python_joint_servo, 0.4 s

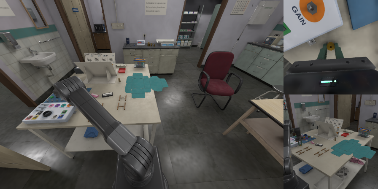R joints -52 69 40 0 71 -18, 549 517 15, 0 0 -100, 94 -34 0, 23. Torso joints 443. Base. Head -4 40. Camera -83 -3 674, 76 -5 -64, -7 -100 0
arm.servo_j([-0.904, 1.201, 0.702, 0.000, 1.238, -0.317])
arm.gripper.move(0.023)
torso.move(0.443)
base.move(0.000, 0.000, 0.000)
head.move(-0.070, 0.700)

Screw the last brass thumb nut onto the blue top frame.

arm.servo_j([-0.899, 1.138, 0.714, 0.000, 1.290, -0.344])
arm.gripper.move(0.000)
head.move(-0.068, 0.699)
